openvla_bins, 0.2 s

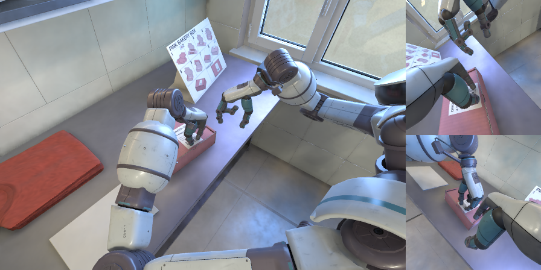R 107 -51 837, -9 79 61, -97 -22 15, 39, tips 21 17 153, 21 99 155, 9 54 93. L -32 13 867, -5 72 69, -60 53 -59, 7, tips 21 -38 153, 24 -76 154, 9 -54 93. Camera 738, 4 -68 -73

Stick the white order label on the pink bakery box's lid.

128 128 128 128 128 128 83 128 128 128 128 128 128 128 128 128 128 127 127 128 128 128 17 128 128 128 127 127 128 128 128 128
